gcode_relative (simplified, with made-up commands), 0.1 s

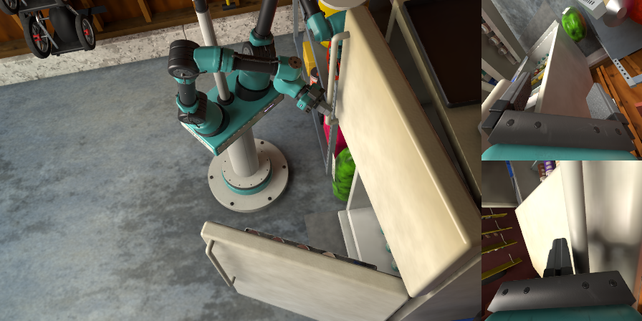R 587 37 486, 94 15 -32, -16 99 -1, 0. L 460 277 436, 18 0 -98, -1 100 0, 94. Camera 1133 -679 1742, -43 25 -87, 68 72 -13

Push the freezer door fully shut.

T1 G91 G1 X5.9 Y12.2 Z-0.4 A-0.2 B-0.2 C-0.5 S0.0
